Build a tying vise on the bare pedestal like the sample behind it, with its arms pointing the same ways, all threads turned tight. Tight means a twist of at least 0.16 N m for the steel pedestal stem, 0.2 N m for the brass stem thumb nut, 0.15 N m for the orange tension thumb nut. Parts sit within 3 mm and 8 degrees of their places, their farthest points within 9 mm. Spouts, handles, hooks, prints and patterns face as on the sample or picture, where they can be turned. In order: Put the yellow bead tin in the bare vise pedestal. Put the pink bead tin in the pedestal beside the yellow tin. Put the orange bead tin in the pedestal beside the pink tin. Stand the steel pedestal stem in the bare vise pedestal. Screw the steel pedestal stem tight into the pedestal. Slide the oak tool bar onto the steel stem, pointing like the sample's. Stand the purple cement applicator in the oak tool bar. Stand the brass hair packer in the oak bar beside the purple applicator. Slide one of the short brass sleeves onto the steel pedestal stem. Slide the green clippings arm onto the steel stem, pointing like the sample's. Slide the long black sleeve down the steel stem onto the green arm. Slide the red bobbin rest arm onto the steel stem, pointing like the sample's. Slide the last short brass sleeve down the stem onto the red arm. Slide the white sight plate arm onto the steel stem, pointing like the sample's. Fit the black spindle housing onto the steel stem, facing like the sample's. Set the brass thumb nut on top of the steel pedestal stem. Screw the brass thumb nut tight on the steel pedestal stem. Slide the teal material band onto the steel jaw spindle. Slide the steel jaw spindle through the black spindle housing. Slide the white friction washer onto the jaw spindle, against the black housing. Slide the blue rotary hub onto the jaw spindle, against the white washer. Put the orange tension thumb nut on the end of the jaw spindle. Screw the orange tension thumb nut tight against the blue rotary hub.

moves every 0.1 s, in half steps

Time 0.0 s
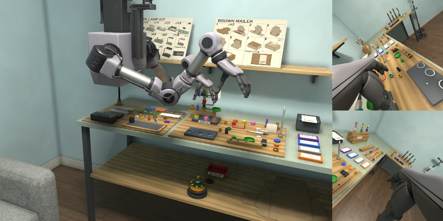C517 R566560538500600500592500461096t515488623i526605624m505606625r484606622l460602603e503573576 L553596638500600500408500539096t515512623i526395624m505394625r484394622l460398603e512602705

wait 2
Rr501490501l500498501
Rr504458494l505476507
Rr505437467l511447495
Rr503450447l512440467
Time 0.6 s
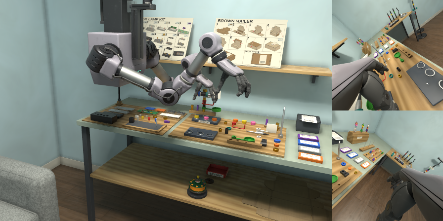C517 R566560538500600500592500461096t515488623i526605624m505606625r488561613l466574609e503573576 L553596638500600500408500539096t515512623i526395624m505394625r484394622l460398603e512602705

Rr501479458l507463454
Rr500496480l501490466
Rr500499493l499502485
Rr500500495l500501494
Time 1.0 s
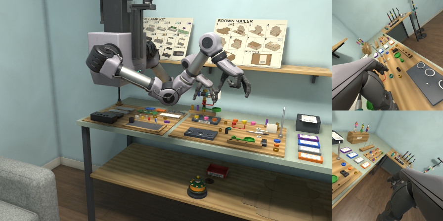C517 R566560538500600500592500461096t515488623i526605624m505606625r489539570l473538563e503573576 L553596638500600500408500539096t515512623i526395624m505394625r484394622l460398603e512602705

B500496500
B501486500
B503472500
B504458500
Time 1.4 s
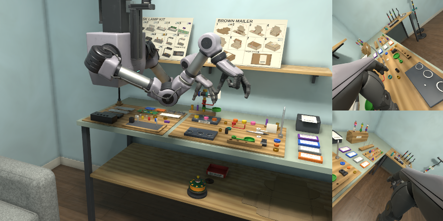C517 R565561533500600500592500461096t515488623i526605624m505606625r489540567l473538560e501573570 L551596634500600500408500539096t515512623i526395624m505394625r484394622l460398603e511602700

B505447500
B505440500
B506436500
B506437500
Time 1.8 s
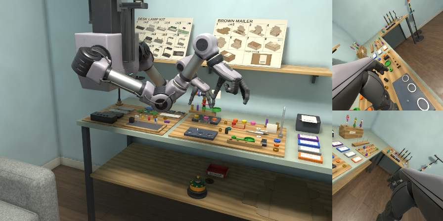C517 R557560510500600500592500461096t515488623i526605624m505606625r489540567l473538560e494573548 L543596610500600500408500539096t515512623i526395624m505394625r484394622l460398603e503602677

B505440500
B504448500
B504459501
B503473501
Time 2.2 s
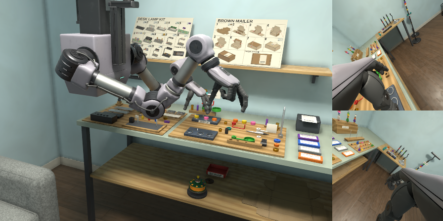C517 R550560488500600500592500461096t515488623i526605624m505606625r489540567l473538560e487573526 L536596588500600500408500539096t515512623i526395624m505394625r484394622l460398603e496602656

B501487500
hold
hold
hold
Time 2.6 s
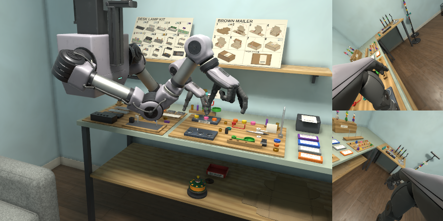C517 R549560485500600500592500461096t515488623i526605624m505606625r489540567l473538560e486573523 L535596586500600500408500539096t515512623i526395624m505394625r484394622l460398603e495602653

hold
hold
hold
hold
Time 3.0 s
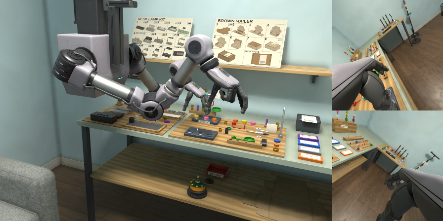C517 R549560485500600500592500461096t515488623i526605624m505606625r489540567l473538560e486573523 L536596586500600500408500539096t515512623i526395624m505394625r484394622l460398603e495602653

R500496500 L500496500
R500488500e500488500 L500488500e500488500
R500474500e500474500 L500474500e498474500
R500464500e498462500 L500464500e496462501
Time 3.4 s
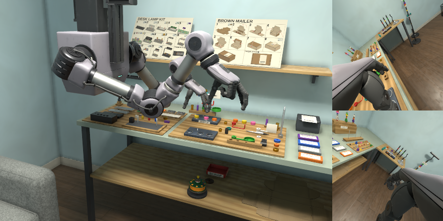C517 R549556485500600500592500461096t515488623i526605624m505606625r489540567l473538560e486570523 L536592586500600500408500539096t515512623i526395624m505394625r484394622l460398603e496599653

R500456500e500456500 L500456500e502456500
R500446500e505450497 L500446500e511452495
R500448500e503452496 L500448500e508454497
R500456500e500456500 L502456500e502456498
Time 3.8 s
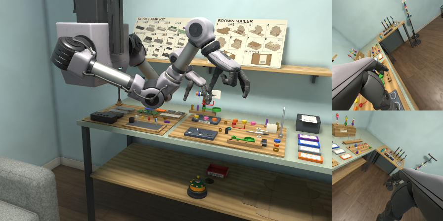C517 R550546485500600500592500461096t515488623i526605624m505606625r489540567l473538560e486560523 L536582586500600500408500539096t515512623i526395624m505394625r484394622l460398603e497590652

R500460500e500460500 L500460500e498458500
R500458500e500456500 L500458500e500458500
R500456500e500456500 L500454500e500456498
R500456500e500456500 L500456500e500456500
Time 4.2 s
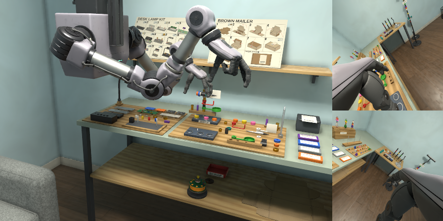C517 R549537485500600500592500461096t515488623i526605624m505606625r489540567l473538560e486551523 L536573586500600500408500539096t515512623i526395624m505394625r484394622l460398603e497581652

R500454500e500454500 L500456500e500456500
R500460500e500458500 L500460500e498458502
R500460500e500460500 L500460500e498458500
R500458500e500458500 L500458500e500458500
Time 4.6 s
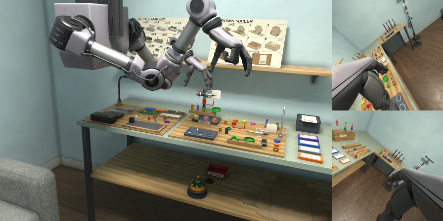C517 R549528485500600500592500461096t515488623i526605624m505606625r489540567l473538560e486542523 L536564586500600500408500539096t515512623i526395624m505394625r484394622l460398603e497572652

R500456500e500458500 L500458500e500458500
R500458500e500458500 L500458500e500458500
R500458500e500458500 L500458500e500458500
R500460500e500460500 L500460500e498458500
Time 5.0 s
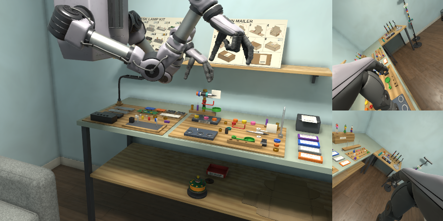C517 R549519485500600500592500461096t515488623i526605624m505606625r489540567l473538560e486533523 L536555586500600500408500539096t515512623i526395624m505394625r484394622l460398603e497563652

R500462500e498460502 L500460500e496458501
R500470500e495466503 L500468500e489462505
R500478500e495474503 L500478500e490472503
L500492500
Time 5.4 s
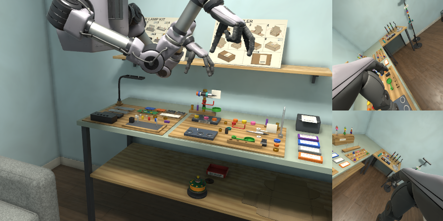C517 R549514485500600500592500461096t515488623i526605624m505606625r489540567l473538560e486526523 L536549586500600500408500539096t515512623i526395624m505394625r484394622l460398603e495555653

R500498500
L500498500
hold
hold
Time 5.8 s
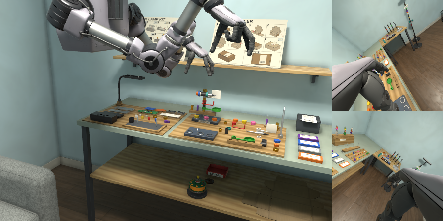C517 R549514485500600500592500461096t515488623i526605624m505606625r489540567l473538560e486526523 L536549586500600500408500539096t515512623i526395624m505394625r484394622l460398603e495555653

R492522489500496500500t500501500i500499500m500499500
R483548475500492500500t500504501i500496501m500495500
R477574464500492500500t500508501i499493501m500492500
R476586458500492500500t500510501i499491501m500490500
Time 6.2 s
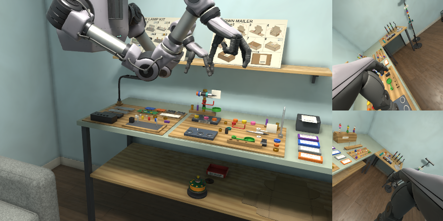C517 R546525480500600500594500466090t515494624i525599626m505600625r489540567l473538560e482533520 L536549586500600500408500539096t515512623i526395624m505394625r484394622l460398603e495555653

R474594458500490500500t500511500i499490500m500489500
R474594458500490500500t500510500i499490500m500489500
R474594458500490500500t500510500i499490500m500489500
R475590460500492500500t500511500i499490500m500489500
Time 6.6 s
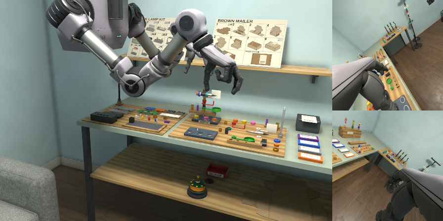C517 R541544471500600500596500473064t515507624i524586626m505586625r489540567l473538560e471547513 L536549586500600500408500539096t515512623i526395624m505394625r484394622l460398603e496555653

R474594458500492500500t500511500i499490500m500489500
R473594460500492500500t500510500i499491500m500495500
R473592460500492500500t500503500i500496500m500495500
R474594458500492500500t500503500i500497500
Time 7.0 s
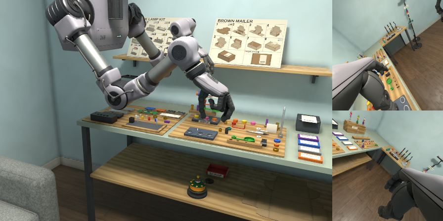C517 R535564463499600500598501478045t515517624i523577626m505577625r489540567l473538560e458557505 L536549586500600500408500539096t515512623i526395624m505394625r484394622l460398603e496555653

R474594458500492498500t500502500i500496500r500500499l500500499
R475592460500492498500t501515497i499491498m500493498r500500497l500500498
R475594460500492500500t500501500i500500499m500499500r500500499l500500499
R476594458498492500500i500503500r500500501l500500501
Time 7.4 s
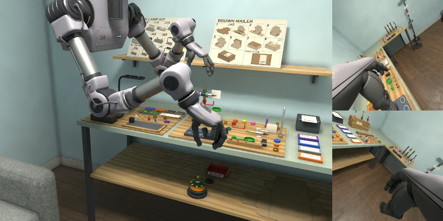C517 R530583454499600500599501484034t516523624i523572625m505573625r489540565l473538559e445563498 L536549586500600500408500539096t515512623i526395624m505394625r484394622l460398603e496555653

R474594458498492500500l500500501
R473594460500490498500
R475592460500490498500
R475588460500492500500
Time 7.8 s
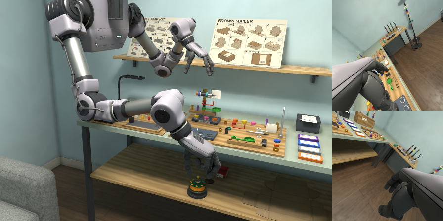C517 R525603445500600500600500491041t515519624i523575625m505575625r489540566l473538560e435565491 L536549586500600500408500539096t515512623i526395624m505394625r484394622l460398603e495555653

R479574467498492500500
R483556475498492500500
R492530487
hold
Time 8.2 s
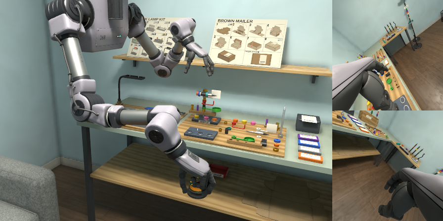C517 R522613441500600500600500495041t515519624i523575625m505575625r489540566l473538560e433564487 L536549586500600500408500539096t515512623i526395624m505394625r484394622l460398603e496555653

hold
hold
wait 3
R502500502
hold
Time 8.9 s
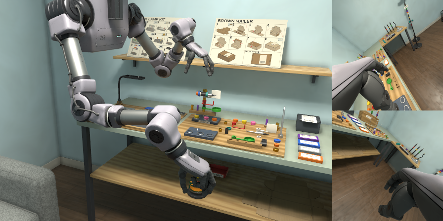C517 R522613441500600500600500495041t515519624i523575625m505575625r489540566l473538560e433564487 L536549586500600500408500539096t515512623i526395624m505394625r484394622l460398603e495555653

hold
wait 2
L498500498498500502500
L493504491493500503500
L486506484487500508500
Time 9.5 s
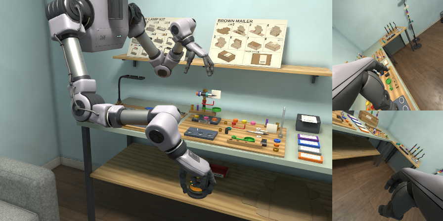C517 R522613441500600500600500495041t515519624i523575625m505575625r489540566l473538560e433564488 L535549585499600498408500539096t515512623i526395624m505394625r484394622l460398603e495555653

L477508475480500513500
L468508467473500520500
L458508458466498527500
L450502452461496535500
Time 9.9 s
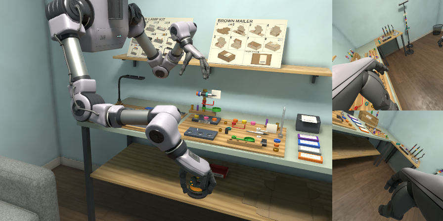C517 R522613441500600500600500495041t515519624i523575625m505575625r489540566l473538560e433564488 L528551578485597480408494539096t515512623i526395624m505394625r484394622l460398603e492557654

L443496447454494542500
L439486447448490551500
L433474448444486565500
L434458454442482577500
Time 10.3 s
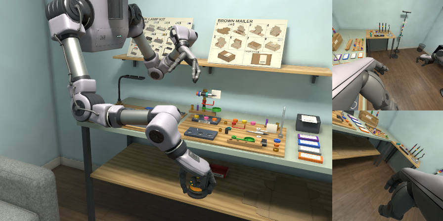C517 R522613441500600500600500495041t515519624i523575625m505575625r489540566l473538560e433564488 L514547565457573447411475538096t515512623i526395624m505394625r484394622l460398603e485559655

L441442461438478590500
L455428473439476600500
L476418484441472615500
L500412500441470627500
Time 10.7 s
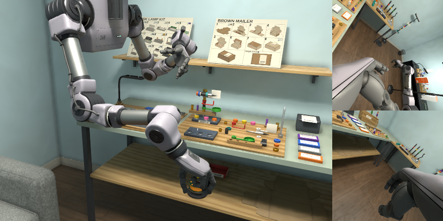C517 R522613441500600500600500495041t515519624i523575625m505575625r489540566l473538560e433564488 L504530558441504419437436543096t515512623i526395624m505394625r484394622l460398603e476561659

L528414516442470635500
L552426530443470641500
L571444543443470645500
L579468554445470644500
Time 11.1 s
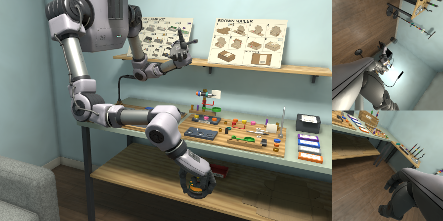C517 R522613441500600500600500495041t515519624i523575625m505575625r489540566l473538560e433564488 L515512563495434425500425567096t515512623i526395624m505394625r484394622l460398603e463563662

L582492562445472642500
L583518571441476641500
L576546576440476637500
L566570578439478631500
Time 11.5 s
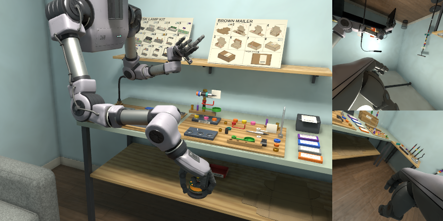C517 R522613441500600500600500495041t515519624i523575625m505575625r489540566l473538560e433564487 L536515579574446459537481591096t515512623i526395624m505394625r484394622l460398603e448562665

L549588578438476624500
L534604576436474622500
L516610569437474612500
L501612563441472603500
